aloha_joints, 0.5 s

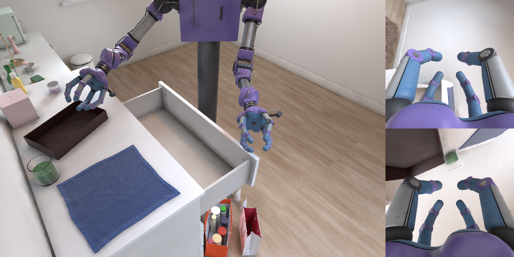R joints 14 45 104 24 -57 31, 749 -563 1141, 91 -32 -26, 35 27 90, 56, tips 0 -38 179, 38 0 179, 0 38 179, -38 0 179. L joints 30 -10 74 -14 -21 -129, 912 167 1065, 100 0 -7, 5 59 81, 56, tips 0 38 179, 38 0 179, 0 -38 179, -37 0 179. Camera 1616 -52 1785, -74 -3 -67, -2 100 -2
[0.528, -0.179, 1.287, -0.245, -0.367, -2.251, 0.29, 0.000, 0.038, 0.179, 0.038, 0.000, 0.179, 0.000, -0.038, 0.179, -0.037, 0.000, 0.179, 0.247, 0.791, 1.818, 0.416, -0.999, 0.549, 0.29, 0.000, -0.038, 0.179, 0.038, 0.000, 0.179, 0.000, 0.038, 0.179, -0.038, 0.000, 0.179]

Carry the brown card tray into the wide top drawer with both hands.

[0.767, -0.279, 1.085, 0.100, -0.797, -2.345, 0.29, 0.000, 0.038, 0.179, 0.038, 0.000, 0.179, 0.000, -0.038, 0.179, -0.037, 0.000, 0.179, 0.466, 0.648, 1.715, 0.680, -1.477, 0.405, 0.29, 0.000, -0.038, 0.179, 0.038, 0.000, 0.179, 0.000, 0.038, 0.179, -0.038, 0.000, 0.179]
